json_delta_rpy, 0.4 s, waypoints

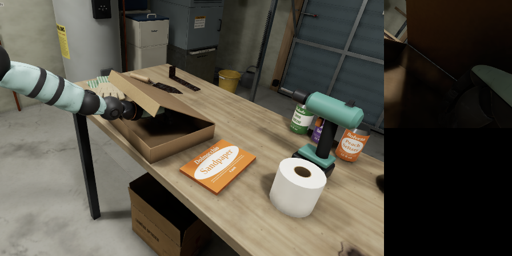R 588 -63 27, 53 -6 -84, 84 -10 54, 4, tips 15 38 124, 21 56 125, 5 56 125, -12 57 122, -30 58 109. Base. Camera 46 -722 536, 62 58 -53, 72 -69 9

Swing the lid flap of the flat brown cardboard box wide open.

{"arm": {"position": {"x": 3.4, "y": 1.2, "z": -12.6}, "rotation": {"roll": -0.7, "pitch": -2.5, "yaw": -1.6}, "grip": 0.11, "thumb": {"thumb_x": 0.1, "thumb_y": -3.4, "thumb_z": -0.2}, "index": {"index_x": 0.0, "index_y": 3.0, "index_z": 0.0}, "middle": {"middle_x": 0.0, "middle_y": 3.0, "middle_z": 0.0}, "ring": {"ring_x": 0.0, "ring_y": 3.0, "ring_z": 0.0}, "little": {"little_x": -0.5, "little_y": 2.5, "little_z": 0.0}}, "base": {"forward": 0.0, "left": 0.1, "turn_left": 0.0}}
